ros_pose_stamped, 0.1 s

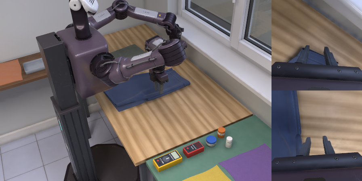R 364 -157 127, -1 0 -100, 6 -100 0, 33. L 663 65 116, 26 -1 -97, 37 -92 11, 40. Base. Camera -310 -1275 1136, 34 71 -61, 87 -48 -8
right_pose: {position: {x: 0.3636, y: -0.1571, z: 0.1272}, orientation: {x: 1.000, y: 0.030, z: -0.006, w: 0.000}}
right_gripper: {position: 0.0328}
left_pose: {position: {x: 0.6626, y: 0.0648, z: 0.1162}, orientation: {x: 0.973, y: 0.193, z: 0.126, w: 0.031}}
left_gripper: {position: 0.0400}
base: {forward: 0.0000, left: 0.0000, turn_left: 0.000}

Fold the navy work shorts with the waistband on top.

right_pose: {position: {x: 0.3789, y: -0.1523, z: 0.1245}, orientation: {x: 1.000, y: -0.021, z: -0.006, w: -0.001}}
left_pose: {position: {x: 0.6597, y: 0.0659, z: 0.1145}, orientation: {x: 0.966, y: 0.230, z: 0.115, w: 0.030}}
left_gripper: {position: 0.0430}
